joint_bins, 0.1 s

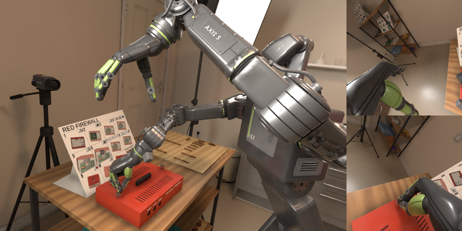R joints 74 23 -84 88 39 -79 76, 578 -67 108, -1 -1 -100, 99 -12 0, 0, tips 15 44 123, 24 50 125, 6 49 124, -10 43 56, -22 42 51. L joints 110 23 -68 72 71 -99 45, 578 122 479, 0 0 -100, -100 0 0, 96, tips 15 12 123, 21 -106 124, 4 -106 125, -13 -107 122, -28 -104 102. Torso joints 442. Base. Camera 599 616 568, -25 -93 -25, -97 23 11

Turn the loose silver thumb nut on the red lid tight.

129 135 128 125 147 152 83 0 128 127 129 128 128 128 128 128 128 128 128 128 128 128 128 128 128 128 128 128 128 128 255 128 128 128 128 128 128 128 128 128 128 128 128 128 128 128 128 128 128 128
